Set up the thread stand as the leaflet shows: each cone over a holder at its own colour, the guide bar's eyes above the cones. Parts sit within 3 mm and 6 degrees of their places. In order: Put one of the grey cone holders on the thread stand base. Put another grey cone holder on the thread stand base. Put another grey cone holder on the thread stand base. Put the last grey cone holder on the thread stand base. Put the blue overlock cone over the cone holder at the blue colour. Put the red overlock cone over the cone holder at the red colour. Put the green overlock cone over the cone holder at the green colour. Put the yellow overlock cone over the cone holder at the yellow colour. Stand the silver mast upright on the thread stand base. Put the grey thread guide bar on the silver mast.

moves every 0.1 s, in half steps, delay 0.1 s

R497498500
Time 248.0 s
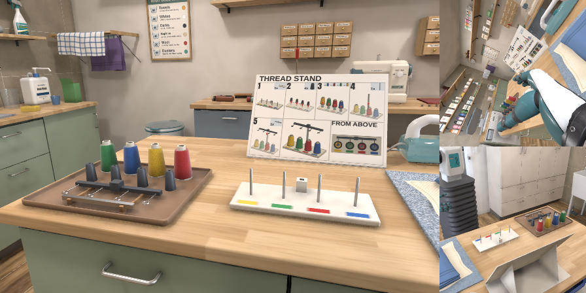C517 R577516328412483544541519589096t515488623i521606624m504606625r487607622l472604602e622472224

Rm500498500
Ri498500500m500481499r500489501l500498501
Ri496500500m500456485r500458494l502476507
Ri495500500m502446462r502437467l506446496
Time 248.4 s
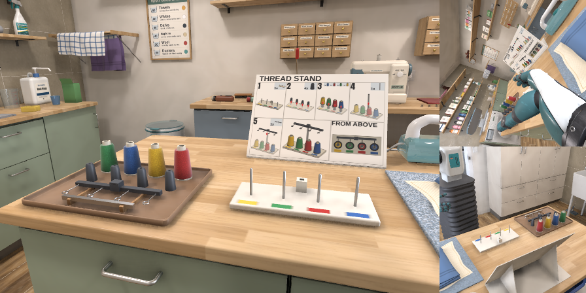C517 R577516328412483544541519589096t515488623i520606624m504593625r487599622l472602604e622471224

Rm502460457r503451448l507440468
Ri498500500m502484470l505463455
Rl501490466
Rm500499494l500500486
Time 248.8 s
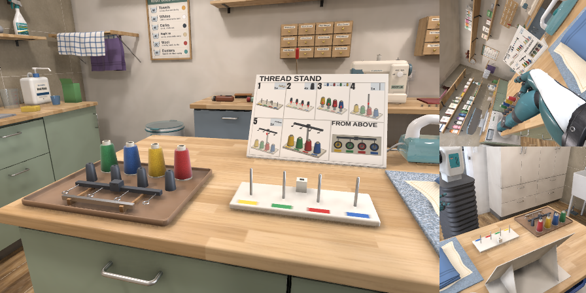C517 R577516328412483544541519589071t515488623i516605624m506544580r490540572l479538570e622471224

Rm500499496r500500495l500501494
Rm500500497 B501502501
B503509504
B506517509
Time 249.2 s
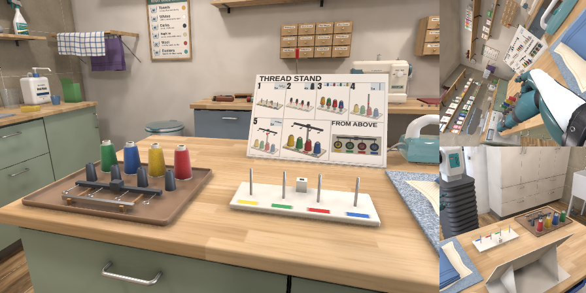C517 R577516328412483544541519589072t515488623i515606624m506544575r490540567l479539560e622471224

R489496505 B509526513
B513535517
B515542521
B517548524
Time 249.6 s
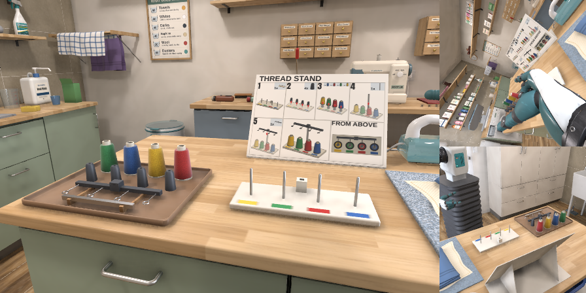C517 R560516337410483540537519591072t515488623i515606624m506544575r490540566l479539560e612471234

B519554526
B520559529
B521563531
B522564532
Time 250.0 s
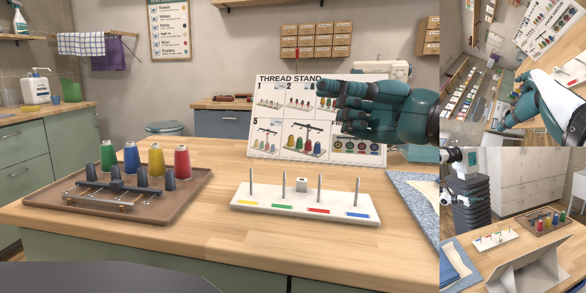C517 R528516354407483533529519594072t515488623i515606624m506544575r490540566l479539560e589472254

B522565532
B522566533
B522564532
B521561530
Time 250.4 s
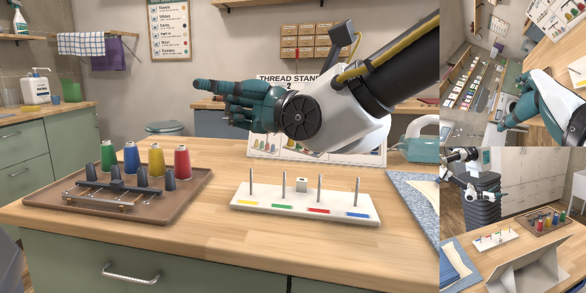C517 R487516370404483523520519596072t515488623i515606624m506544575r490540566l479539560e559472276

B519557528
B518553526
B517547524
B514540520
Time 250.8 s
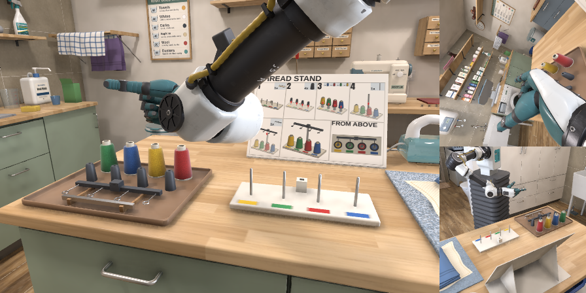C517 R452516380403483515512519597072t515488623i515606624m506544575r490540566l479539560e530472293

B512534517
B509526513
B506516508
B503508504
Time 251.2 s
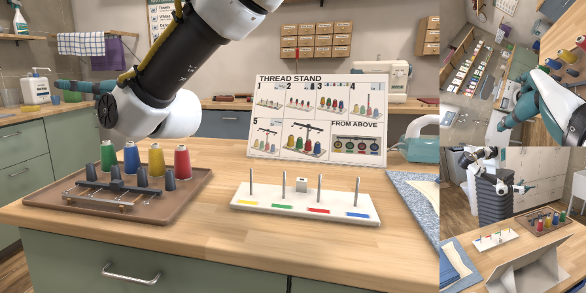C517 R432516385402483511507519598072t515488623i515606624m506544575r490540566l479539560e512472302

hold
hold
hold
hold
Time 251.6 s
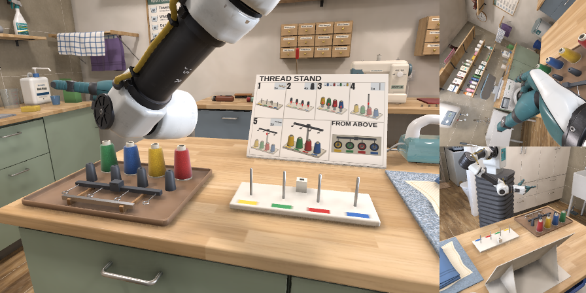C517 R432516385402482510507519598072t515488623i515606624m506544575r490540566l479539560e510472303

hold
hold
hold
hold
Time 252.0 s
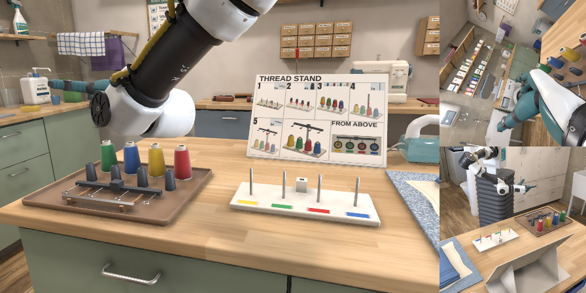C517 R430516384402483510507519598072t515488623i515606624m506544575r490540566l479539560e510472303

hold
hold
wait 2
R496498499501500498500
R496500499501498496500
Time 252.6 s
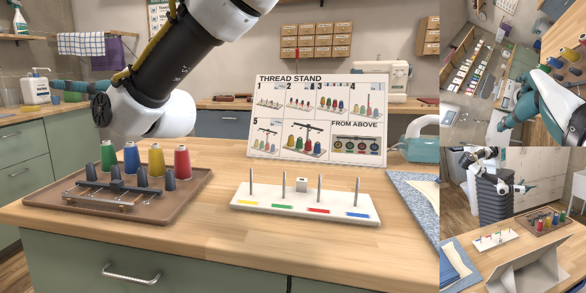C517 R431516384402483510507519598072t515488623i515606624m506544575r490540566l479539560e510472303

R496502499500498493500
R494504501500498490500
R494506501499498487500
R494508501502496484500
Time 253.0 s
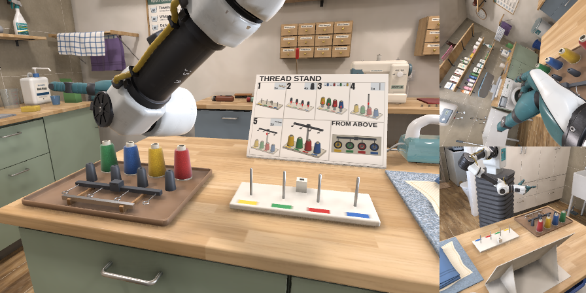C517 R430517384401487509507518598072t515488623i515606624m506544575r490540566l479539560e510474301

R496512502501498481500
R497514505501498478500
R499516509502500477500
R502520511502500472500e500526486
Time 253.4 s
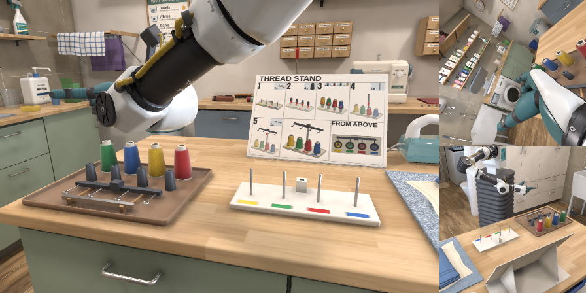C517 R430520385400499507507517598072t515488623i515606624m506544575r490540566l479539560e512481296

R505522513501504471500e499542477
R509524519500508468500e499552477
R514522522501510467500
R519524525501512467500
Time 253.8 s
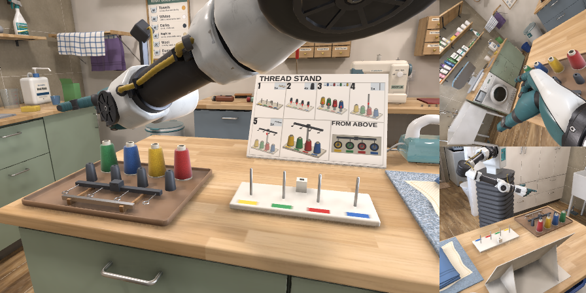C517 R432525388402519509512514598072t515488623i515606624m506544575r490540566l479539560e512489292

R525524530500516466500
R529522532500520466500
R535520534497524466500
R539518535496526468500
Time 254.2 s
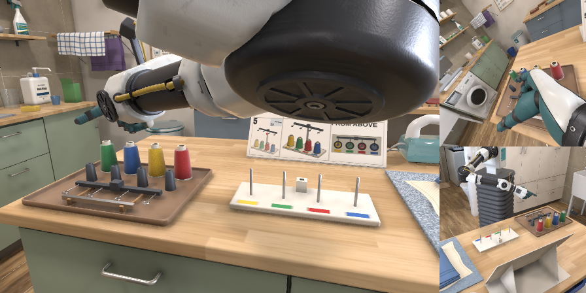C517 R438532394411542519525509596072t515488623i515606624m506544575r490540566l479539560e509501288

R543514536497530469500
R547510533496534470500
R548504529494536474500
R549502525494536477500
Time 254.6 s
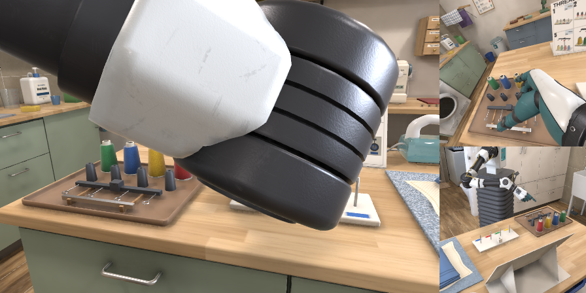C517 R448536402428560535546504589072t515488623i515606624m506544575r490540566l479539560e502514289

R548498519493538478500
R545496512493540483500
R543494508492540484500
R539494503490538486500
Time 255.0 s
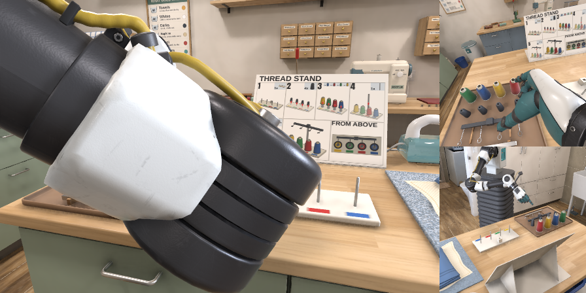C517 R459536406449571548568500573072t515488623i515606624m506544575r490540566l479539560e494525292

R532492496491536489500
R527490492491536491500
R522490489492534494500
R518490485491530496500
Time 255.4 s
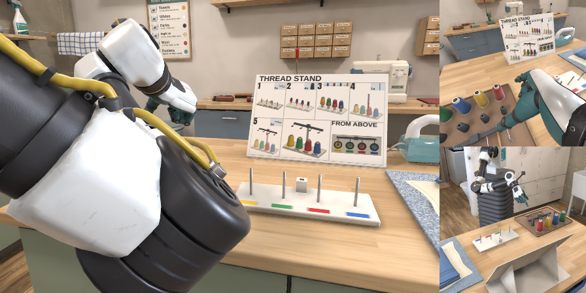C517 R467536406468578554585498553072t515488623i515606624m506544575r490540566l479539560e483533297

R513492485492528497500
R510492485494524498500
R505494486493520500500
R504494488494516501500
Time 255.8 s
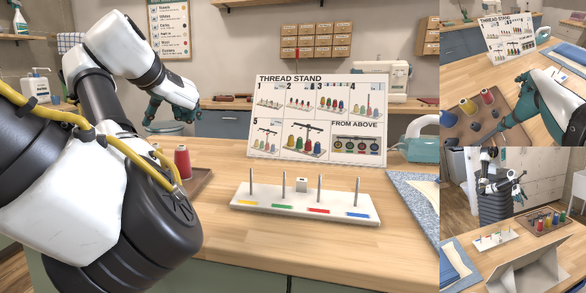C517 R471535404480581555593499536072t515488623i515606624m506544575r490540566l479539560e475538301

R502494490496512499500
R500494493498508499500
R499496494498504499500
hold
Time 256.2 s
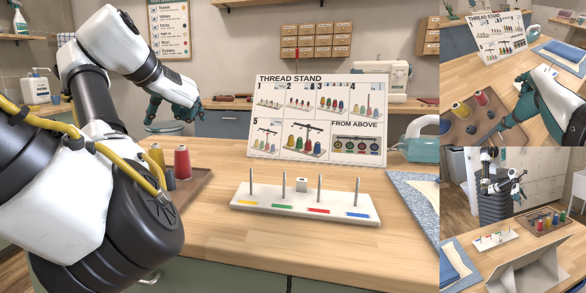C517 R473534402485583554596500527072t515488623i515606624m506544575r490540566l479539560e471539303

hold
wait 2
R496496499
R494494498
hold
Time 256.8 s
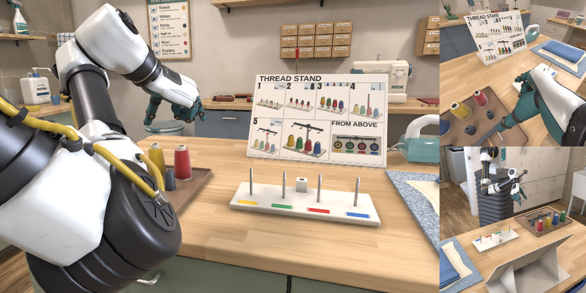C517 R473534401485583553596500526072t515488623i515606624m506544575r490540566l479539560e471539304

R496494499
hold
hold
R495512504t500502501i500498501
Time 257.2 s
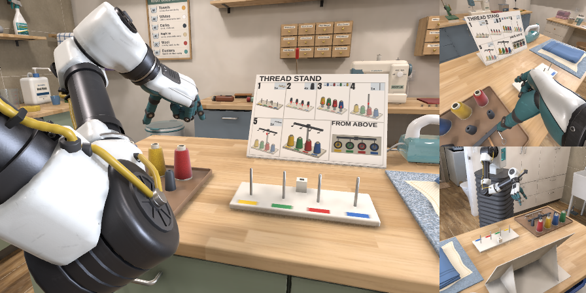C517 R472534401485583553596500526072t515488623i515606624m506544575r490540566l479539560e470539304

R490530510t500512501i500489501
R485550518t500512501i500488501
R482564526t500513501i500487500
R478576531i500488500
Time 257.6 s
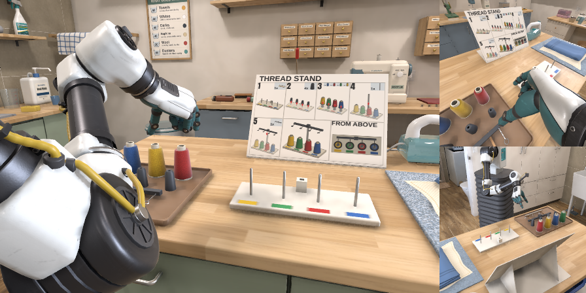C517 R470541404485583553596500526054t515499626i515594625m506544575r490540566l479539560e466542303

R478582531500498500500t500505498i500486500
R480574528t500509499i500487500
R484560523t500511500i500495500
R486544517t500501500
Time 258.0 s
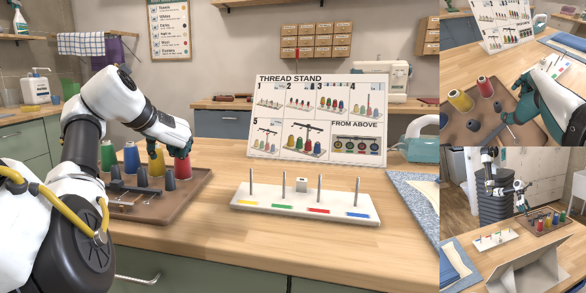C517 R467557411485584553596500527036t515509624i515577625m506544575r490540566l479539560e456546303

R489530512t500508500i500491499m500500499r500500499l500500499
R494514505t500503500i500498500r500501500
Rt500504500
Rt500503500i500498500
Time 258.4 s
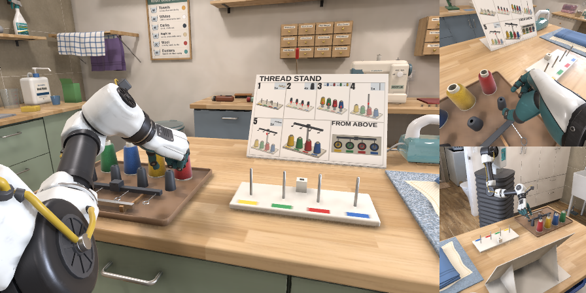C517 R465563413485583553596500527028t515516624i515573625m506544574r490540566l478539559e451547303

Rt501514498i501486498m500500498r500500498l501500499
Rt500504500i500497500m500500501r500499500l501500500
Rt499498500i499506500l500500501
Rt499494501i499509501r500500501l500500501
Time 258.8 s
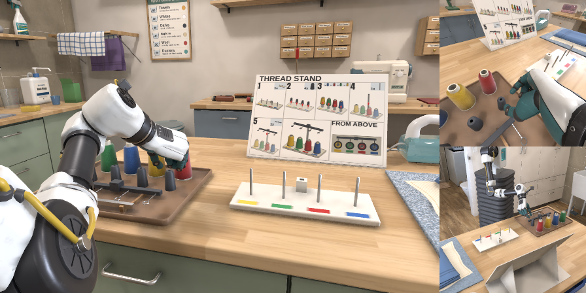C517 R465563413485583553596500527018t516523624i516568625m506544573r490540566l479539559e451547303

hold
R498498499
R498508506
R495518514
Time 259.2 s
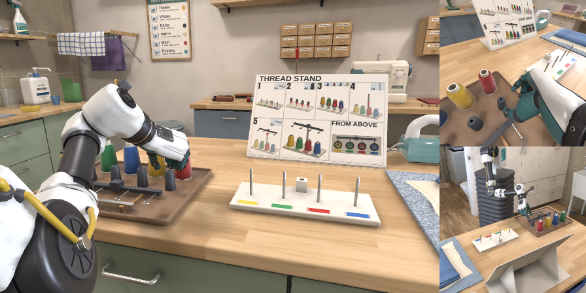C517 R465564413485583553596500527026t515518625i515575625m506544575r490540566l479539559e451547303

R491528520
R491532523502498501500
R493528520
R494522513
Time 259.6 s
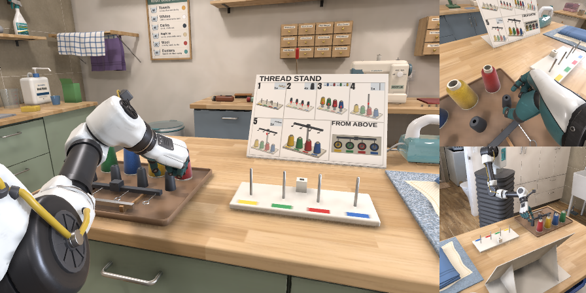C517 R464570418484583553596500528026t515518625i515575625m506544575r490540566l479539559e449547305

R495510507
hold
hold
hold
hold
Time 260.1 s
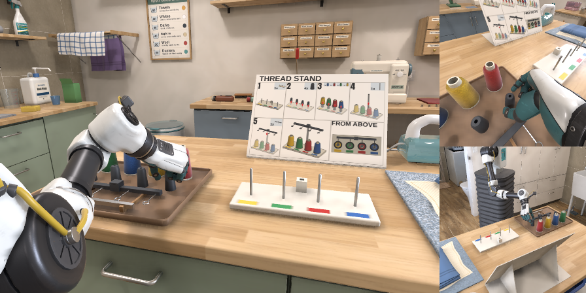C517 R464572419484583553596501528026t515518625i515575625m506544575r490540566l479539559e447547307

hold
R500496497
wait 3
Rt501507500i500495500
hold
Rt500506500i500495500
Rt500505500i500495500
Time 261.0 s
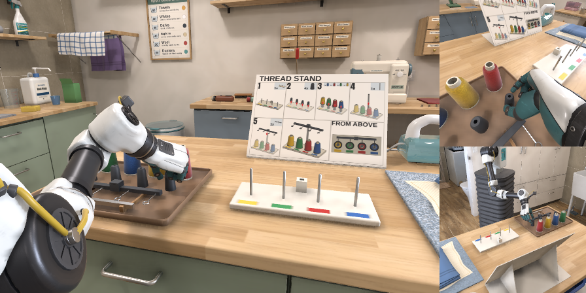C517 R464572419484583553596501528018t515524625i515571625m506544574r490540566l479539559e447547306

Rt500504500i500495500
Rt500504500i500495500
Rt500505500i500495500
Rt500505500i500495500
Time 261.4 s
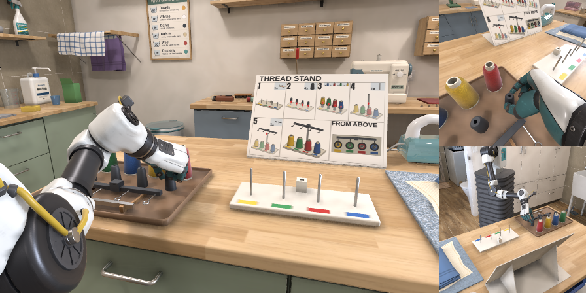C517 R464572419484583553596501528011t515529625i516565626m506544574r490540566l479539559e447547306

R498496499t500502499i500498499
Rt500507498i501493498m500500498r500500498l500500499
Rt501512496i502488496m500500497r500500497l500500497
Rt501514496i502486496m500500497l501500497
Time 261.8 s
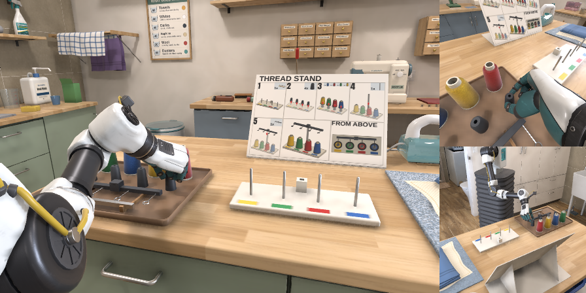C517 R464572419484583553596501528009t515530624i516564625m506544574r490540565l479539559e447547306

R500484497t501514496i502486496m500500497r500500497
R500466497m500500497r500500497l501501498
R506440495501502498500t501514496m500500497l500500498
R517420493500506500500m500500497r500500497l500500498
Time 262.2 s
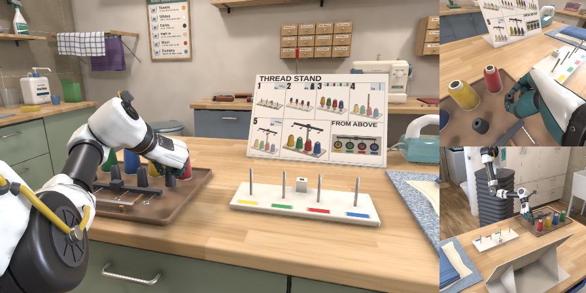C517 R464569419484583553596500528008t515530624i516563625m506544570r491540561l479540555e448547307

R539414486500512500500m500500497l500500498
R566426476498518499500m500500497r500500497l500501498
R589448467498524499500
R601470464500528500500m500500497r499501498l500501498
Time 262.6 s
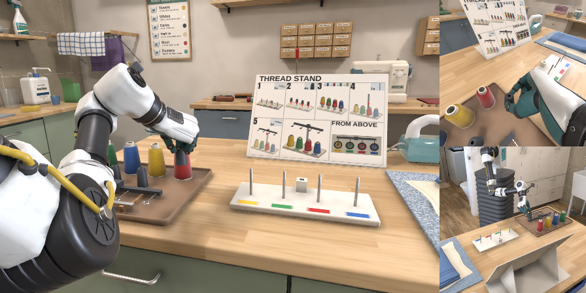C517 R474553416490583555598500518008t515530624i516563625m506544566r491540558l479540553e455544309

R605484462500528500500t501510497i501491497
R607488463500530500500t501506498i500495498m500501498r500501499l500501499
R604490463500530500500m500501500r500502500
R607490463498530499500t501506499m500500501l500500501
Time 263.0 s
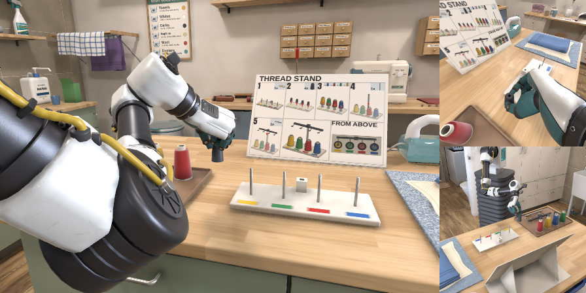C517 R497551409500583556600501498009t515530624i515564625m506545563r490541557l478541551e472538306

R607490463500530497500i501493499
R604490463501530498500
R608490461500530500500m500500501r500500501
R607488463500530500500t500507498
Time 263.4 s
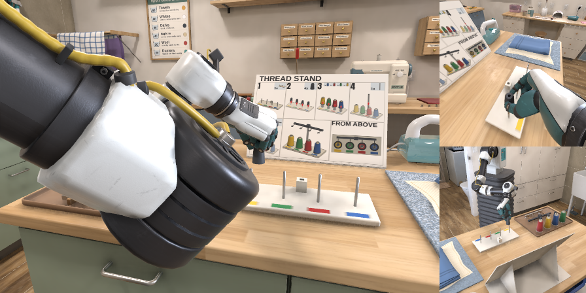C517 R519550401513583555597500477009t516530624i515564626m506544564r490543557l478541552e487528302

R604490463500530500500
R604492463498530499500t500508498i501492498r500500499
R603490465498528499500m500500499
R606488464500528500500t501506499i501493498l500500499
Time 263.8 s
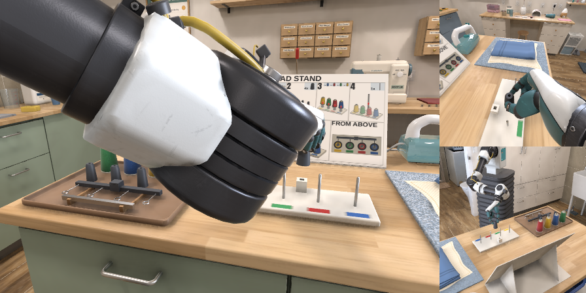C517 R542549394523583550591500458008t515531624i515564626m506544565r490542558l478541552e496518300

R599490467500528500500i501492498
R586494468500526500500t501508498i501491497
R561504477498518499500t501510497i502490497r500501499
R532514486500510497500t501512497i502489497m500501499l501501500
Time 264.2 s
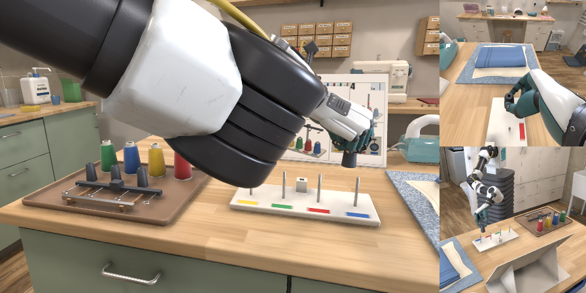C517 R562548387532583545581501442008t515530625i515563625m507544564r490542557l478541551e498513303

R509518494t501513496i502488496
Rt501511497i501489497
Rt501507498i501493498
Rt501506498i501494498m500500501
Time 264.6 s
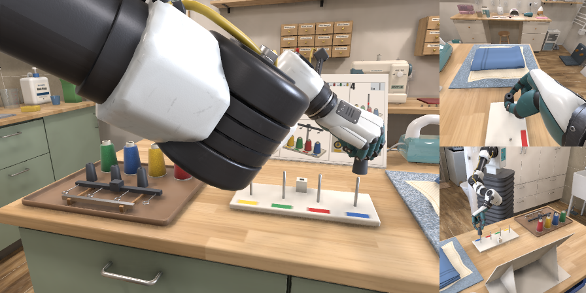C517 R565551386534583544580500440008t515531624i515563625m507545563r490543556l479542551e496514306

Rm500499502r500499501l500499501
hold
Rt500506499
hold
hold
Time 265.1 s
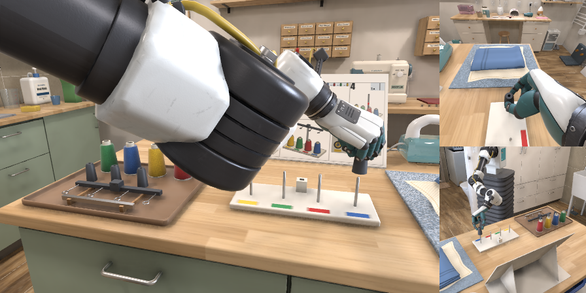C517 R565551387534583544580500440009t516530624i516563625m507544565r490542557l478541552e496514306

hold
R495502497
R493508495
R495516497502500501500
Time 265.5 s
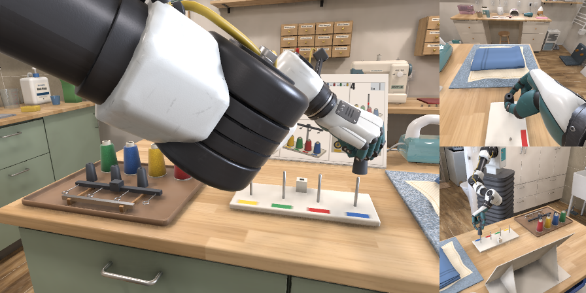C517 R565551386534583544580500440009t515530624i516563625m507544565r490542557l478541552e496515306

R498520496
R498534496
R497546498
R497556498
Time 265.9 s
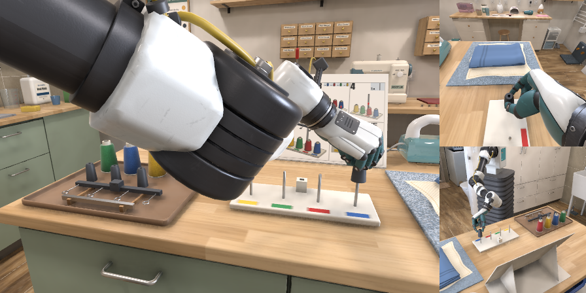C517 R565556386533583545580501440009t515530624i516563625m507544565r490542557l478541552e495517306

R497554498
R497542498
R497528498
R497512498
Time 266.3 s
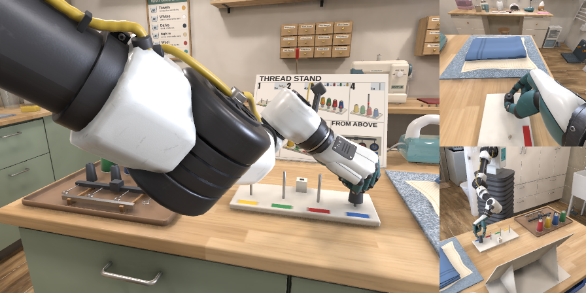C517 R565568386533583545580501440009t515530624i516563625m507544565r490542557l478541552e489521309

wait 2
Rt500505499i500496499
Rt500502500i500499500
R497496498t500499500i500501500
Rt500497500i500503500
Rt500495500i500505500
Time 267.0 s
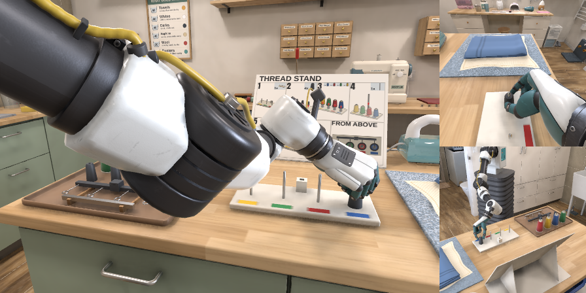C517 R565570386533583545580501440010t515529625i515565625m507544565r490542557l478541552e488522310

Rt500488500i500511500m500499503r500498503l500499503
Rt500491500i500508500m500499506r500497504l500499504
Rm500499507r500499506l500499502
Rm500500506l500500502
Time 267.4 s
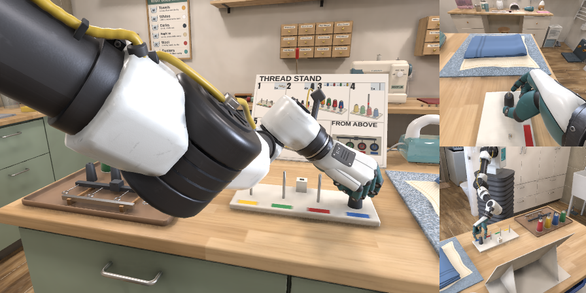C517 R565570386533583545580501440025t515519625i515575625m507543569r490540561l478540555e488522310

Rr500501503
R496492495r500500502
R491478489r500500502l501500502
R481462482
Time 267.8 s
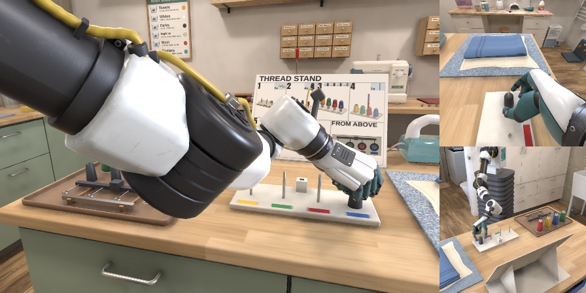C517 R564570386533583545580501439026t515518625i515575625m507543574r490540565l478540557e488522309

R465446477500496500500
R443442480500490500500m500500501l500500501
R417452493500482500500
R397470511499476502500l500499501
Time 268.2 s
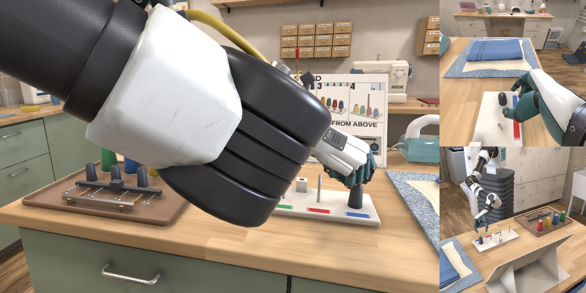C517 R556560382532583546582500443026t515518625i515575625m507543574r490540566l479540559e498517298

R391486526499472502500
R390494535500470500500
R390498538500470500500
R391498536500470500500
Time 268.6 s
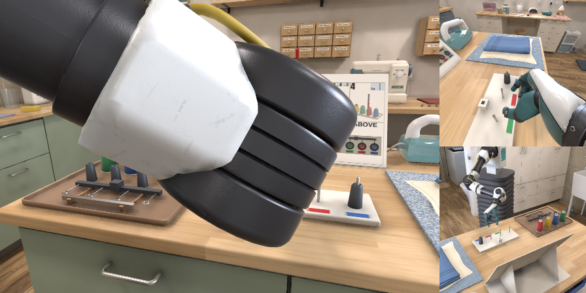C517 R534558388522583551592500460026t515518625i515575625m507543575r490540566l479539559e499517292

R391498536500468500500
R391498536500470500500
R391498536500470500500
R390500535500470500500
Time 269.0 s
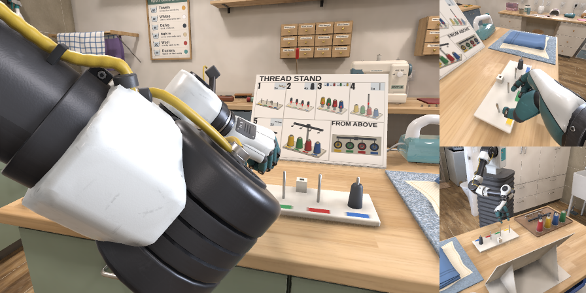C517 R512558395511583555598500480026t515518625i515575625m507543575r490540566l479539559e489529294

R393500534500470500500
R390498538500470500500
R390498538500468500500
R391500536502468501500
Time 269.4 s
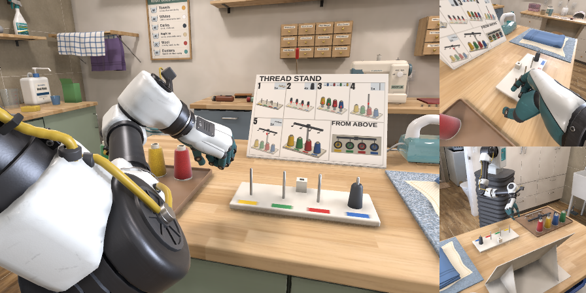C517 R489558403499583555600500501026t515518625i515575625m507543575r490540566l479539559e473540298

R393498534502470501500
R394498536500470500500
R394498536500470500500
R395500534500472500500
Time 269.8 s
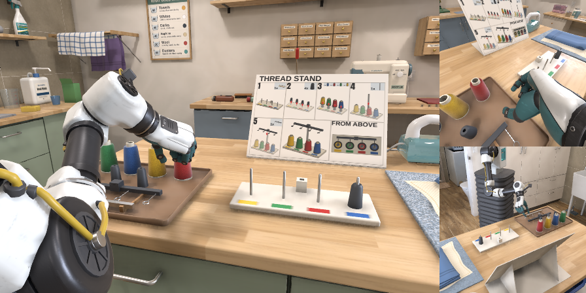C517 R467558410487583554597500523026t515518625i515575625m507543575r490540566l479539559e455547302

R405504534502476501500
R421510532502480501500
R450516526500486500500
R476518517
